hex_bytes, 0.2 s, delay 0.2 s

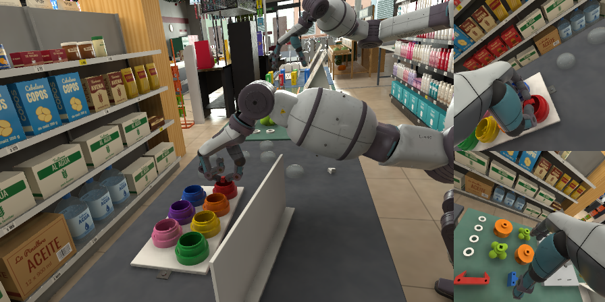R 266 130 1364, 0 100 0, -81 0 59, 119, tips 21 -14 152, 30 130 154, 6 130 155. L -55 354 708, 0 100 0, 98 0 -19, 4, tips 24 -39 133, 27 -72 136, 9 -55 79. Base. Camera 402, -4 35 94, 99 12 0

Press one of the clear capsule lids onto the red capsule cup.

8008008008008008000008008008008008008008008008008C5833719800800800E3B7FF7ED7FF80080080080080F84E800800800
